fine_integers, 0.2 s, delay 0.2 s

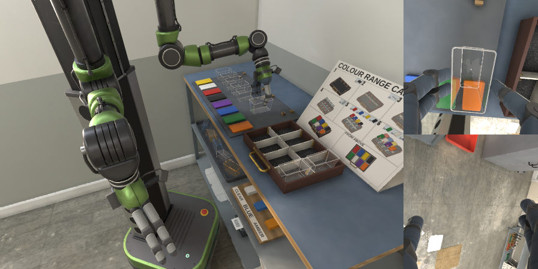R 294 -427 174, 46 -31 -83, 69 -47 56, 126, tips 0 -75 146, 12 74 147, -12 74 147. L 415 302 123, -1 1 -100, 60 -80 -1, 46, tips 0 32 145, 12 -31 146, -12 -31 147. Base. Camera 513 -628 643, -31 73 -60, 94 33 -9
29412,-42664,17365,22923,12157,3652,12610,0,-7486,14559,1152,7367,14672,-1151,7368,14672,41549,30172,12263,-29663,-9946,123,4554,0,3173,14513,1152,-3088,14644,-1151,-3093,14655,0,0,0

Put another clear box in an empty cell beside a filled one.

29414,-42664,17365,22925,12161,3659,12610,0,-7483,14560,1152,7360,14675,-1151,7360,14675,46179,19253,12833,-29757,-9987,70,3043,0,2299,14327,1151,-2411,14554,-1151,-2382,14526,14,-6,-3
